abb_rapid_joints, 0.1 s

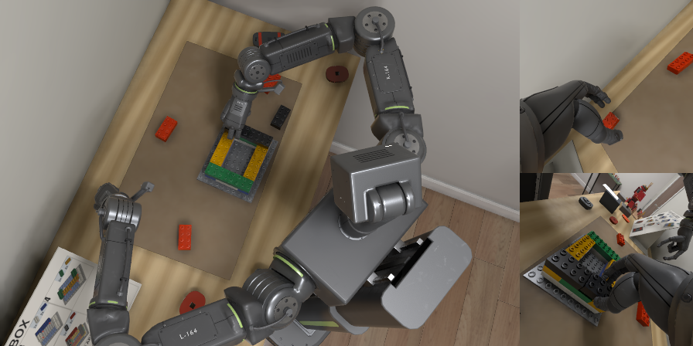R joints 88 46 -99 109 117 -57 -59, 416 -82 77, 0 1 -100, -34 94 1, 27, tips 12 18 104, 19 58 105, 5 58 105, -8 36 47, -18 35 43. L joints 131 66 -140 121 75 -50 71, 478 259 123, -14 -22 -97, -98 -14 17, 51, tips 13 -7 104, 21 -70 106, 5 -71 105, -8 -34 56, -18 -33 50. Torso joints 657. Base. Camera 137 322 1346, 12 -27 -96, -73 -67 10
T_ROB_R: MoveAbsJ [87.6,46.4,-98.7,108.7,116.8,-57.5,-59.1], vmax, fine, tool0;
T_ROB_R: g_MoveTo 26.8;
T_ROB_R: Set_thumb [11.9,18.3,104.1];
T_ROB_R: Set_index [19.5,57.6,105.0];
T_ROB_R: Set_middle [5.1,57.8,105.2];
T_ROB_R: Set_ring [-8.4,35.8,47.2];
T_ROB_R: Set_little [-18.2,34.6,42.8];
T_ROB_L: MoveAbsJ [130.7,65.5,-139.6,121.5,75.3,-50.4,71.3], vmax, fine, tool0;
T_ROB_L: g_MoveTo 50.9;
T_ROB_L: Set_thumb [12.6,-7.4,104.3];
T_ROB_L: Set_index [20.6,-70.4,105.8];
T_ROB_L: Set_middle [5.1,-71.3,105.0];
T_ROB_L: Set_ring [-8.5,-33.7,55.5];
T_ROB_L: Set_little [-18.1,-32.7,49.8];
Set_torso [657.0];
Set_base [0.0,0.0,0.0];

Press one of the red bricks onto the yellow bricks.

T_ROB_R: MoveAbsJ [87.6,46.4,-98.7,108.7,117.0,-57.5,-59.1], vmax, fine, tool0;
T_ROB_R: g_MoveTo 12.2;
T_ROB_R: Set_thumb [14.3,33.4,101.0];
T_ROB_R: Set_index [18.9,50.5,103.7];
T_ROB_R: Set_middle [5.4,51.5,102.7];
T_ROB_R: Set_ring [-8.6,35.2,46.9];
T_ROB_R: Set_little [-17.9,34.6,42.8];
T_ROB_L: MoveAbsJ [125.6,65.4,-136.8,121.2,66.8,-55.6,80.2], vmax, fine, tool0;
T_ROB_L: g_MoveTo 51.5;
T_ROB_L: Set_thumb [12.5,-7.4,104.3];
T_ROB_L: Set_index [20.5,-70.6,105.8];
T_ROB_L: Set_middle [4.8,-71.1,105.2];
T_ROB_L: Set_ring [-8.6,-33.8,54.9];
T_ROB_L: Set_little [-17.9,-32.7,49.9];
Set_torso [655.5];
Set_base [0.0,-0.1,0.0];
